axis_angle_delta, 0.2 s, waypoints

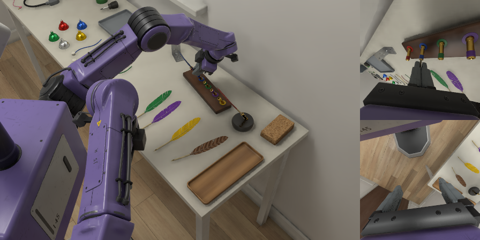R 288 56 303, 0 0 -100, 0 100 0, 94. L 397 638 79, -46 29 -84, -1 -95 -32, 5. Camera 474 -368 965, -10 65 -76, 99 10 -4

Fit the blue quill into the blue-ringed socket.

right position: 0.0 0.0 0.0
left position: 0.1 0.0 -0.1; rotation: -0.90 -0.09 -0.42 0.3; gripper: 2.6
